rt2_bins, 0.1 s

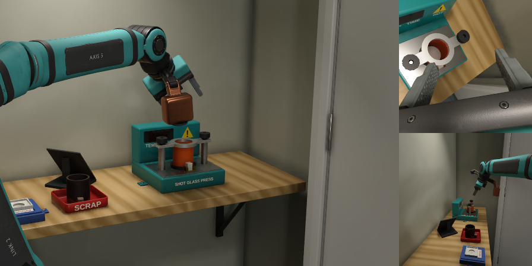R 517 -129 235, 68 -19 -71, 39 -72 57, 78. Camera -1045 -707 573, 92 31 -25, 33 -94 2

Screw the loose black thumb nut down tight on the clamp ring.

0 128 128 128 128 128 128 67
